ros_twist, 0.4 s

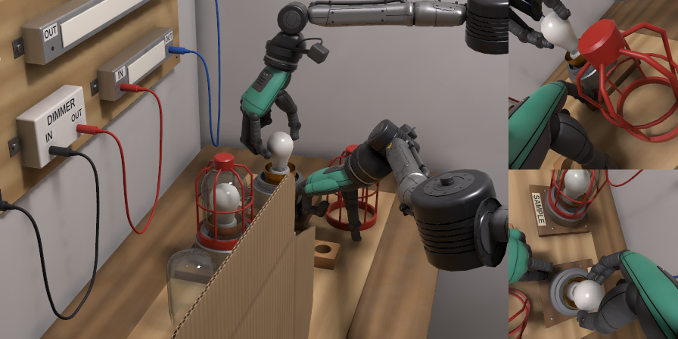R 615 -315 145, -23 -24 -94, 67 66 -33, 47, tips 15 16 124, 24 78 126, 6 77 125, -10 40 66, -21 39 60. L 508 -248 36, 8 -2 -100, -96 27 -8, 96, tips 15 12 123, 23 -106 124, 6 -107 125, -10 -41 67, -21 -39 60. Base. Camera 247 929 736, 28 -85 -45, -95 -31 -1

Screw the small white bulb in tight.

right_twist: {linear: {x: 0.001, y: -0.001, z: -0.003}, angular: {x: 0.00, y: 0.02, z: -1.09}}
right_gripper: {position: 0.027}
right_thumb: {thumb_x: 0.000, thumb_y: 0.017, thumb_z: -0.002}
right_index: {index_x: -0.002, index_y: -0.003, index_z: -0.002}
right_middle: {middle_x: 0.000, middle_y: -0.002, middle_z: -0.001}
right_ring: {ring_x: 0.000, ring_y: 0.000, ring_z: -0.008}
right_little: {little_x: 0.001, little_y: 0.000, little_z: -0.008}
left_twist: {linear: {x: 0.000, y: 0.000, z: 0.000}, angular: {x: 0.00, y: 0.00, z: 0.00}}
left_gripper: {position: 0.096}
left_thumb: {thumb_x: 0.000, thumb_y: 0.000, thumb_z: 0.000}
left_index: {index_x: 0.000, index_y: 0.000, index_z: 0.000}
left_middle: {middle_x: 0.000, middle_y: 0.000, middle_z: 0.000}
left_ring: {ring_x: 0.000, ring_y: 0.000, ring_z: 0.000}
left_little: {little_x: 0.000, little_y: 0.000, little_z: 0.000}
cmd_vel: {linear: {x: 0.000, y: 0.000}, angular: {z: 0.000}}
